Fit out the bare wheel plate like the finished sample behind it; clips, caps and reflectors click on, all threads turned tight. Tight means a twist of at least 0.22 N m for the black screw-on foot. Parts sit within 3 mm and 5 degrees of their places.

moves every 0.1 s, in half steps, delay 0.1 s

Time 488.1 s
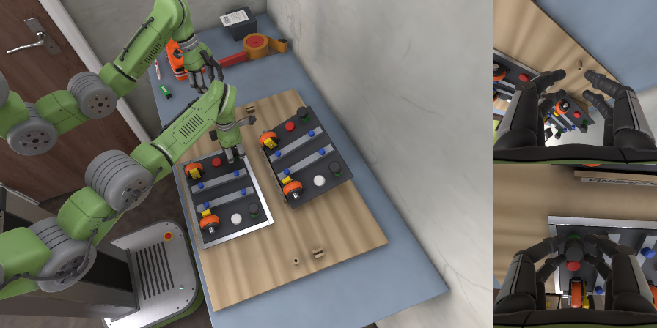C562 R472697369500600500548500412027t519478646i518522646m482522647r482477647e425622308 L458672418526595484552500585028t518522647i518478647m482478646r482521647e385635380

R497498497501384502500
R497498497501382502500
R500496497500382500500
R500496497500382500500
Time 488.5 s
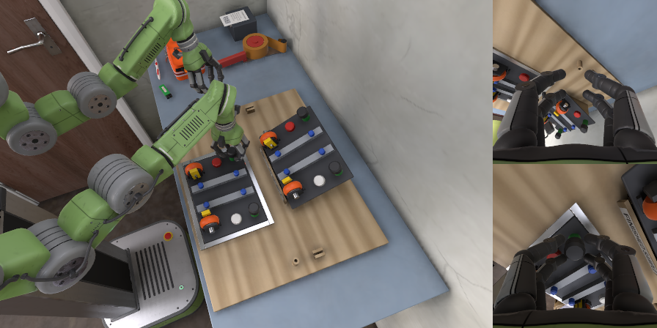C562 R472697369499600500597501476027t518479646i518522646m482522647r482478646e425626308 L458672418526595484552500585028t518522647i518478647m482478646r482521647e385635380

R497498497501384502500t500504500i500496500m500495499r500505500
R497498497501384502500m500495499
R497498497502382499500t500504500m500495500r500505500
R500496497502382499500t500504500i500496500m500496500r500505500
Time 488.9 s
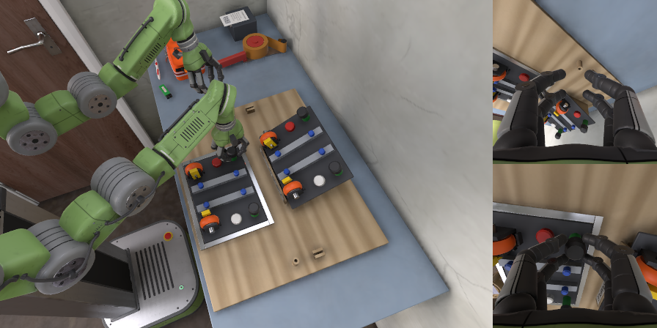C562 R472696369499600500584501555021t518482646i518519646m482518646r482482646e425629308 L458672418526595484552500585028t518522647i518478647m482478646r482521647e385635380

R500498497500408500500t500504500m500496500r500505500
R500498497500452500500t500504500i500496500m500495500r500505500
Rt500499500i500499500m500501500r500505500
Rt500504498i500494498m500494498r500507497
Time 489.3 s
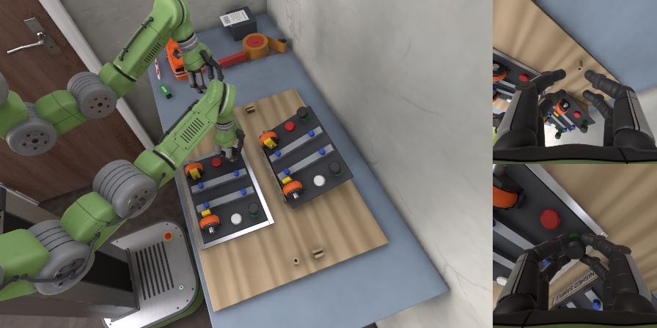C562 R472696369500600500545500589015t518485647i518517647m482514647r482487647e424631308 L458672418526595484552500585028t518522647i518478647m482478646r482521647e385635380

Rt500513495i500481492m500482492r500518491
Rt500519491i500473486m500473486r500526485
Rt500514493i500478490m500480490r500519490
Rt499515493i500478490m500481491r500518491
R497498497500516500500t499514494r500518492
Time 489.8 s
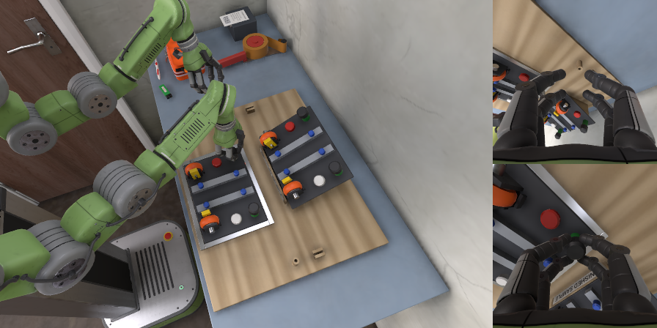C562 R472697368500600500545500589010t519488645i518514645m482511645r482491645e424631308 L458672418526595484552500585028t518522647i518478647m482478646r482521647e385635380

R497498497500546500500
R497500497500570500500t499516493i500477489m500480490r500519491
R497502497500578500500t499518492i500475488m500476488r500523488
R499502498500562500500t499519490i500472485m500474485r500526485
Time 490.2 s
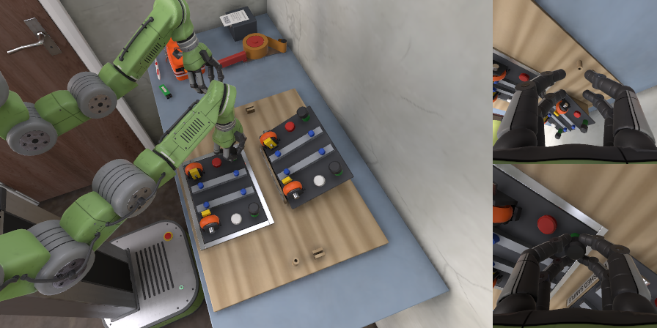C562 R472697368500600500567500574010t519488646i518514645m482511645r482491645e424630308 L458672418526595484552500585028t518522647i518478647m482478646r482521647e385635380

R499502498500534500500t499520489i500471484m500472484r500527484
hold
Rt499520490i500471485
hold
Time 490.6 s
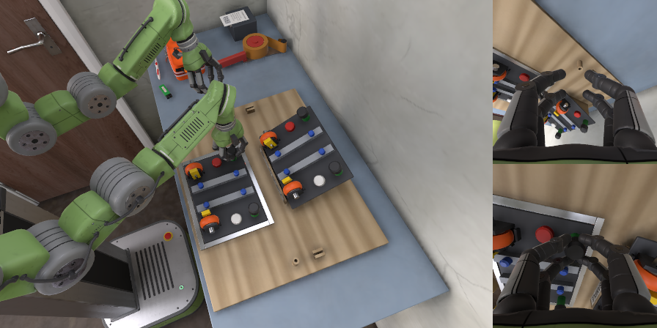C562 R472697368500600500585500552009t519488645i518513645m482510645r482492645e425628308 L458672418526595484552500585028t518522647i518478647m482478646r482521647e385635380

R499502498500516500500
R499502498500544500500
R499502498500566500500
R499502498500576500500
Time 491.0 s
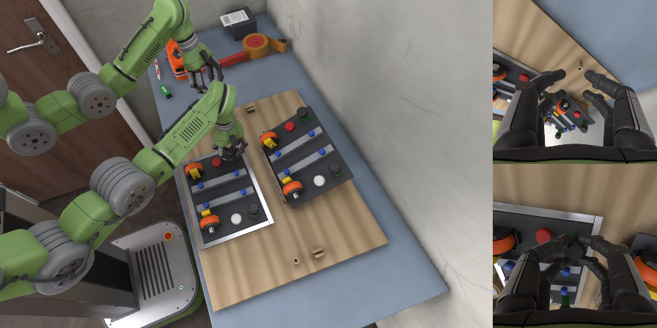C562 R472697368500600500591500542009t519488645i518513645m482510645r482492645e425628308 L458672418526595484552500585028t518522647i518478647m482478646r482521647e385635380

R499502498500562500500
R499500498500534500500m500474486
hold
R499500498500506500500
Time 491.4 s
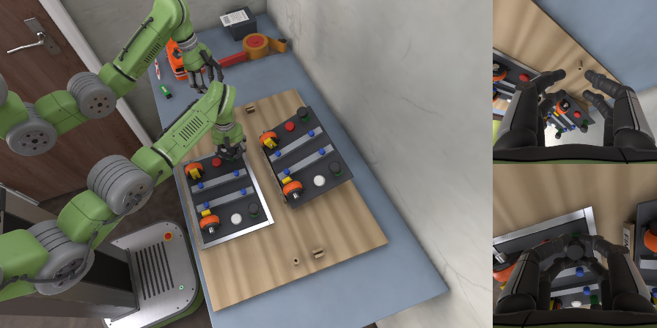C562 R472697368500600500600500505009t519488646i518513645m482509645r482493645e425626308 L458672418526595484552500585028t518522647i518478647m482478646r482521647e385635380

Re503530503
hold
Re504524505
Re504520505
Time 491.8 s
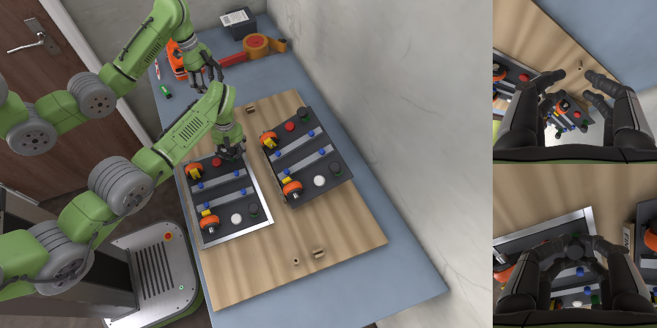C562 R472697368500600500600500505009t519488646i518513645m482509645r482493645e424627308 L458672418526595484552500585028t518522647i518478647m482478646r482521647e385635380

Re504520505
Re504520505
R499500498500518500500
R499500498500542500500
R499500498498548501500
R500500500498532501500
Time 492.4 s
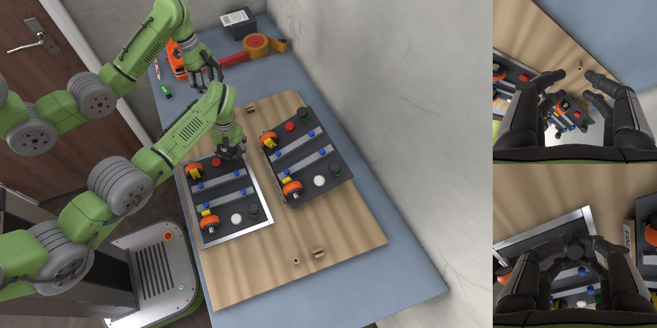C562 R472697368500600500599500489009t519488646i518513645m482509645r482493645e424626308 L458672418526595484552500585028t518522647i518478647m482478646r482521647e385635380

Rt499521489m500475486r500524485e503528500
hold
Re500524500
hold
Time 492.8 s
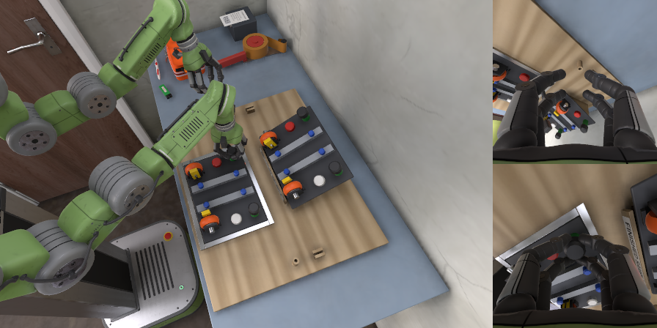C562 R472697368500600500599500483009t519488646i518513645m482509645r482493645e424628308 L458672418526595484552500585028t518522647i518478647m482478646r482521647e385635380

hold
hold
R500500497500504500500t499511495i500485493m500487494r500513493
R500498497500500500500t500499500i500499500m500499500r500501500
Ri500501500m500501500r500499500
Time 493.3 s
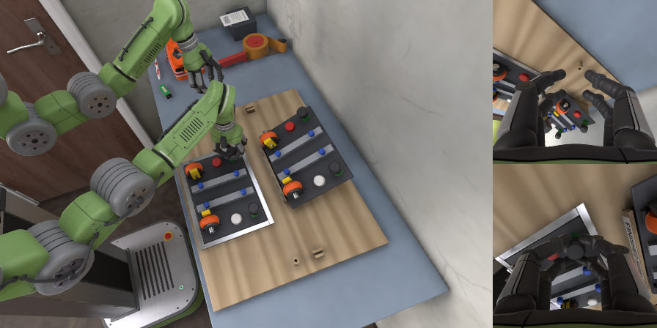C562 R472697368500600500599500484010t519487646i518513645m482509645r482493645e424629308 L458672418526595484552500585028t518522647i518478647m482478646r482521647e385635380

Rt500499500i500502500m500501500r500498500
Rt500499500i500503500m500502500r500498500
Rt500499500i500502500m500503500r500497500
Rt499494500i500507500m500510501r500488501
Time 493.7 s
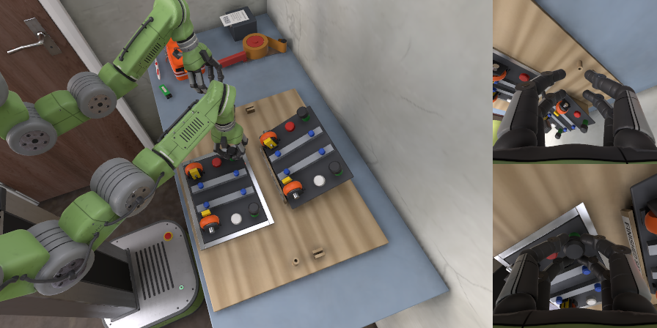C562 R472697368500600500599500483017t520484646i518517646m482511645r482491645e424629308 L458672418526595484552500585028t518522647i518478647m482478646r482521647e385635380

R498498501t498492500i500508500m500512501r500485501
Rt498492500m500508501r500484501
Rt499498500i500501501r500493501
Rt500496501i500504501m500506501r500494501
